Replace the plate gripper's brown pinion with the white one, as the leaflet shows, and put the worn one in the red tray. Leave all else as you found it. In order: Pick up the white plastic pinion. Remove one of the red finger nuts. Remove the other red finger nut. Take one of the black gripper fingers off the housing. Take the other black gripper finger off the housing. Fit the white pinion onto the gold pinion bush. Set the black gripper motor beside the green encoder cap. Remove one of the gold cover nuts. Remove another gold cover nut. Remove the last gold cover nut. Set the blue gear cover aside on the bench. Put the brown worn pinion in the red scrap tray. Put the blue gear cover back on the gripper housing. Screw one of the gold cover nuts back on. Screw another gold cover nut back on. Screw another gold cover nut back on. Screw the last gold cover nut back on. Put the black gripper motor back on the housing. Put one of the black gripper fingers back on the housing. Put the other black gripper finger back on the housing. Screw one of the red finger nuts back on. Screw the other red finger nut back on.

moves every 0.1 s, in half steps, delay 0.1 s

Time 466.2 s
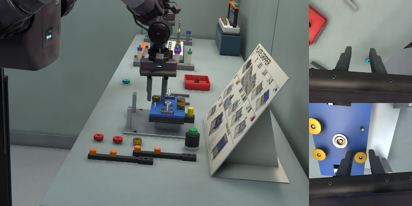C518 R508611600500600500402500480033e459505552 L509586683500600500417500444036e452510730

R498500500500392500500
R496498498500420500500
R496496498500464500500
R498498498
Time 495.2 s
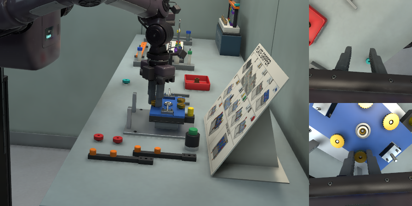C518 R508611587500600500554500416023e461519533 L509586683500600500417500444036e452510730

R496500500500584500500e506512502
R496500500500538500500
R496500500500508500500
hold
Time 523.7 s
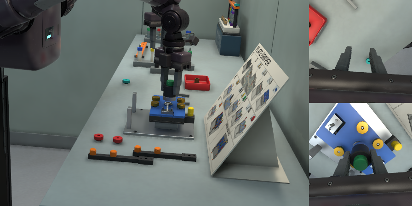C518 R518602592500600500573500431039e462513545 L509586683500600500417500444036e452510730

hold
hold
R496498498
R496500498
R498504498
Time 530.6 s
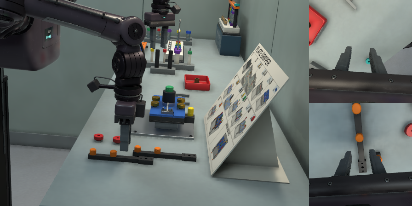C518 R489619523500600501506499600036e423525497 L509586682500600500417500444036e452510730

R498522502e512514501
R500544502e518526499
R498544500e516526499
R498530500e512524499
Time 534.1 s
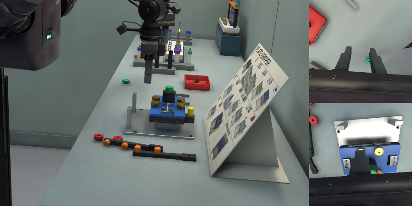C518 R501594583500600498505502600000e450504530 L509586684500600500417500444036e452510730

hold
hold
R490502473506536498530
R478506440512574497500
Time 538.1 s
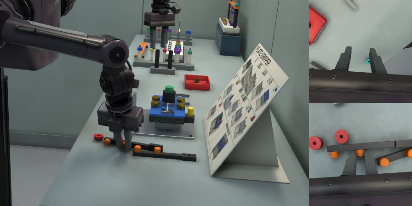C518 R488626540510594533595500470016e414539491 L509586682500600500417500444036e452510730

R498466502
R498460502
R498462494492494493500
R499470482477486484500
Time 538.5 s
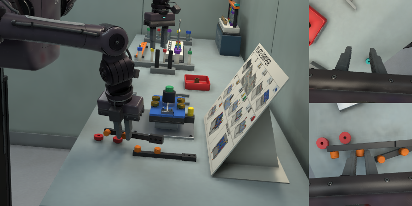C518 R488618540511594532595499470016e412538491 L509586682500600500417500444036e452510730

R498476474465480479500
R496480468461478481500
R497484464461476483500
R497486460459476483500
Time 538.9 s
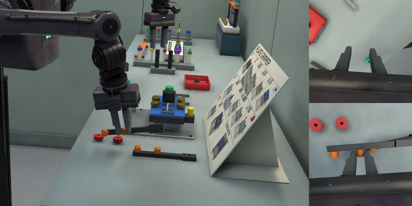C518 R487614534521597510597480488016e409538491 L509586682500600500417500444036e452510730

R497492456459478485500
R496494452459478487500
R496496452459478487500
R496498452457478489500e492498499
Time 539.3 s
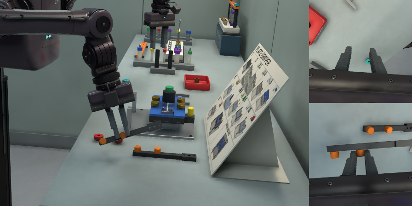C518 R487612523533593485594469514016e407538490 L509586682500600500417500444036e452510730

R496502452457480491500
R497504454456480493500
R495510456456482495500
R495512458454482495500
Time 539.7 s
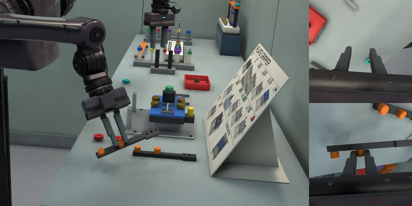C518 R487613513543582461588472539016e405539490 L509586682500600500417500444036e452510730

R497510460454484497500
R495514462454484499500e520512500
R497516466454486499500e528518500
R496516470452488500500e552520506
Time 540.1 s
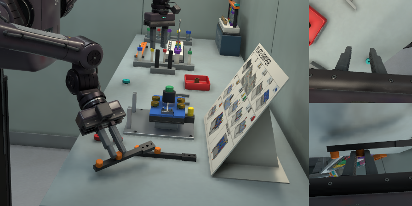C518 R486617504551563442581487557016e407542490 L509586682500600500417500444036e452511730

R497512482464492501500e556520508
R498508496484496499500e530510506
Re508500503
hold
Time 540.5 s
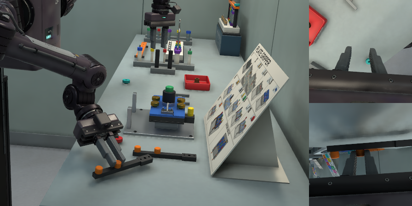C518 R487619500554550432578500562016e415545491 L509586682500600500417500444036e452510730

R498496502500500500500
hold
hold
hold
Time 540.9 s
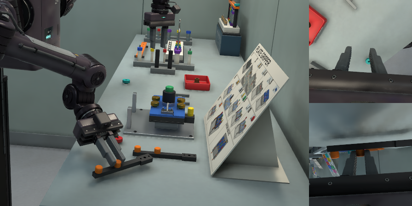C518 R487619500554550432578500562016e415545492 L509586682500600500417500444036e452510730

hold
R496506500
R498512500e494504500
R498512502e496506500
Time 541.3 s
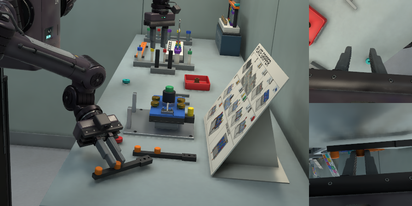C518 R486620500554550432578500562016e415545491 L509586682500600500417500444036e452510730

R498508504e496508500
R498504502e494504500
R498502502e496502500
Re500502500
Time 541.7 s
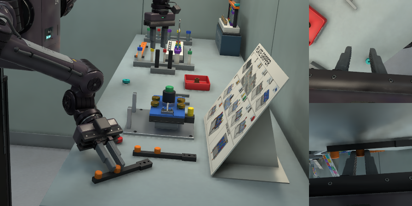C518 R486622500554550432578500562016e413547491 L509586682500600500417500444036e452510730

hold
hold
R498498502500500500520
hold
hold
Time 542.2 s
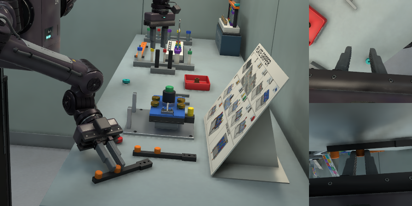C518 R486622500554550432578500562016e413547491 L509586682500600500417500444036e452510730

hold
hold
hold
hold
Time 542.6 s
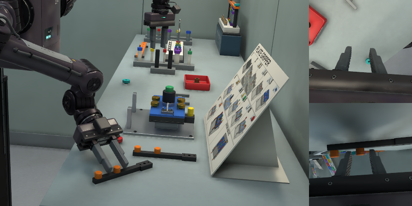C518 R486622500554550432578500562036e413547491 L509586682500600500417500444036e452510730

R498500500
R498496500
R498488500
R500482502501496508500
R502482506508490525500
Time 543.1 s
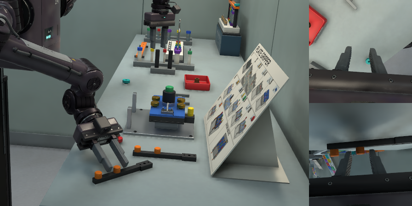C518 R486622500554550432578500563036e412547491 L509586682500600500417500444036e452510730

R503482508511484537500
R503484508509478543500
R504486506507472545500
R504488506507468545500
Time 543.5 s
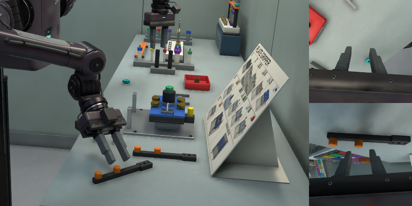C518 R487618502547567442568514572036e408544490 L509586682500600500417500444036e452510730

R503490508509464545500
R503492508509460545500
R503494508509456543500
R503496508511452541500
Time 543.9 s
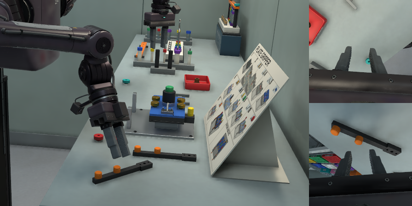C518 R489616503535584457538529588036e407543490 L509586682500600500417500444036e452510730

R503498508513448539500
R503500508513444537500
R503502508513442535500e532482506
R503506508516440533500e537476509
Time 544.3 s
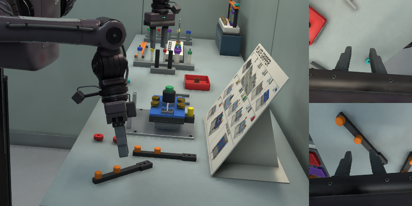C518 R490616505520595476492526596036e410541491 L509586682500600500417500444036e452510730

R505506508520438530500e539474511
R503508508522436526500e545472515
R502504504519450517500e533476513
R500500502510476507500
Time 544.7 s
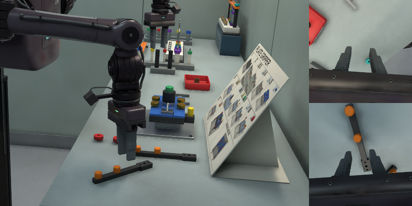C518 R491618506504600496445505583036e418535493 L509586682500600500417500444036e452510730

hold
hold
R496498502498500500500
hold
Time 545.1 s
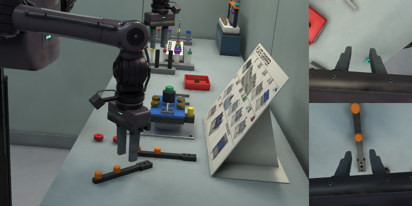C518 R491618506501600501436500577036e420534494 L509586682500600500417500444036e452510730

hold
R500524500
R500546498
R498546498
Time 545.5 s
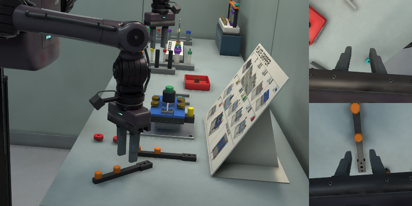C518 R491620507501600500436501577036e420535494 L509586682500600500417500444036e452510730

R498534500500498500500
R498516502
R498502502500500500500
hold
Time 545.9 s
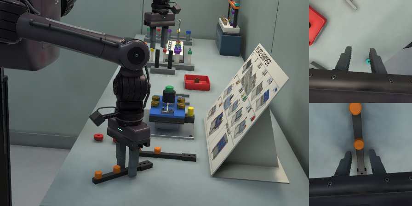C518 R491628506500600500435500576036e422537494 L509586682500600500417500444036e452510730

hold
R500498500500500500464
hold
R498500502
hold
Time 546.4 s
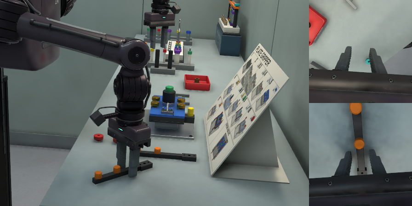C518 R492628506500600500435500576036e422537494 L509586682500600500417500444036e452510730

hold
hold
R498492502
R498468502500506500500
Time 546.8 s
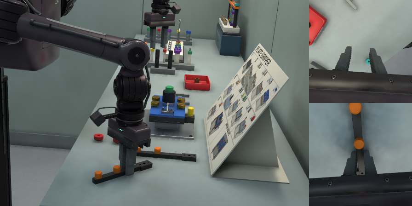C518 R491628506500600500435500576013e422537494 L509586682500600500417500444036e452510730

R500440506500510498500
R500420522500514500500
R503412542500516500500e513454513
R507418565500518500500e524434524
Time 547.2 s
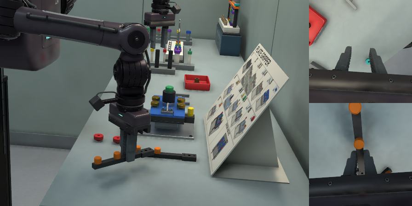C518 R492617508500600500441500581013e420534494 L509586682500600500417500444036e452510730

R510430581500518502500e530432530
R511444591500518502500e537438537
R511456597500518500500e539446539
R510466601500516500500e543452541
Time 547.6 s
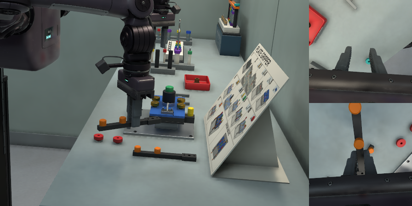C518 R494602525500600500453500588013e425520500 L509586682500600500417500444036e452510730

R512472603500516500500e547456548
R514478605502518500500e549466548
R512484605502518500500e553480548
R514488605500518498500e552476556
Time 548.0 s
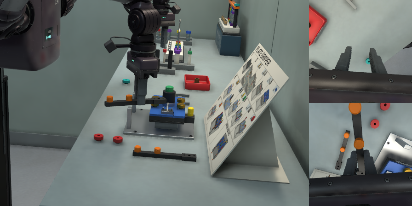C518 R497596548500600500465500594013e435511510 L509586682500600500417500444036e452510730

R512490605500518500500e551472566
R512492605502518500500e551480566
R512496605502518498500e551494566
R512498605500518498500e553500570
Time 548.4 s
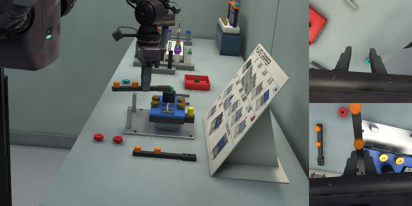C518 R500594571500600500478500598013e445505523 L509586682500600500417500444036e452510730

R512500605500516500500e553504574
R514502605502516500500e548508578
R512508601502518500500
R509518589500518498500
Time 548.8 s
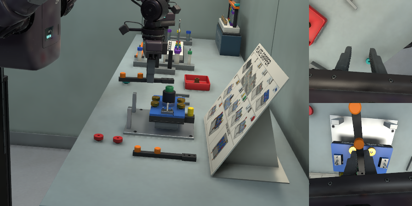C518 R503594595500600500491500600013e456506539 L509586683500600500417500444036e452510730

R509526573500516498500
R505530544502512498500
R501530518502510500500
R498520504
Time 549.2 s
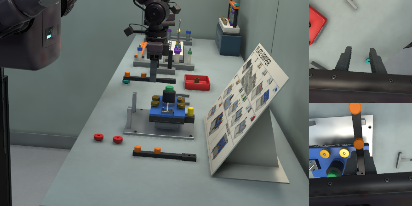C518 R505600612500600500503500600013e463510552 L509586683500600500417500444036e452510730

hold
hold
hold
hold
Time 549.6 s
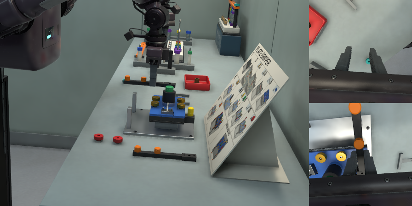C518 R505602612500600500506500600013e464512553 L509586682500600500417500444036e452510730

hold
R498498496
R496498494
hold
